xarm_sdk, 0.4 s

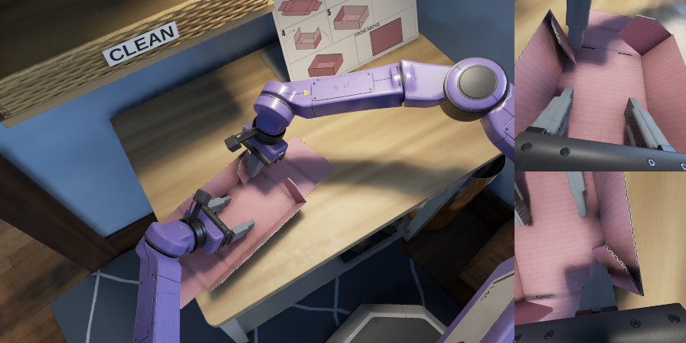R 619 11 816, 6 33 -94, 100 1 7, 0. L 570 109 800, -1 -80 -60, -100 1 0, 70. Base. Camera 262 271 1618, 38 -29 -88, -68 -73 -5
right.set_servo_cartesian([619.4, 10.8, 816.1, 175.7, -19.0, 92.0])
right.set_gripper_position(0)
left.set_servo_cartesian([569.7, 108.9, 800.4, -179.8, -53.1, -90.6])
left.set_gripper_position(637)
base.move(0.0, 0.0, 0.0)

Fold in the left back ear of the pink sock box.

right.set_servo_cartesian([613.0, -39.2, 825.0, 175.3, -19.1, 92.0])
right.set_gripper_position(362)
left.set_servo_cartesian([569.9, 108.9, 789.8, -179.8, -52.0, -90.7])
